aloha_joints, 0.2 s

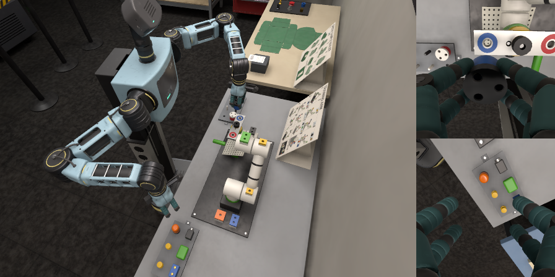R joints 98 131 -94 137 -92 95 -134, 220 -460 1075, 0 0 -100, 76 -64 0, 58, tips 18 -37 131, 19 37 131, -19 37 131, -19 -37 131. L joints 93 43 -97 116 -90 85 -26, 406 118 1055, 0 0 -100, -16 -99 0, 23, tips 19 19 130, 19 -20 130, -19 -21 130, -19 20 130. Torso joints 804. Base. Camera 486 -736 1896, -17 58 -80, 98 21 -6
[1.630, 0.742, -1.687, 2.027, -1.566, 1.483, -0.450, 0.20, 0.019, 0.019, 0.130, 0.019, -0.020, 0.130, -0.019, -0.021, 0.130, -0.019, 0.020, 0.130, 1.706, 2.288, -1.635, 2.384, -1.601, 1.656, -2.344, 0.52, 0.018, -0.037, 0.131, 0.019, 0.037, 0.131, -0.019, 0.037, 0.131, -0.019, -0.037, 0.131, 0.804, 0.000, 0.000, 0.000]

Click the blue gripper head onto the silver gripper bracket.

[1.631, 0.743, -1.687, 2.028, -1.566, 1.483, -0.450, 0.07, 0.019, 0.012, 0.128, 0.020, -0.006, 0.125, -0.018, -0.006, 0.125, -0.018, 0.007, 0.125, 1.706, 2.289, -1.635, 2.385, -1.601, 1.656, -2.344, 0.52, 0.018, -0.038, 0.131, 0.019, 0.037, 0.131, -0.019, 0.038, 0.131, -0.019, -0.038, 0.131, 0.804, 0.000, 0.000, 0.000]
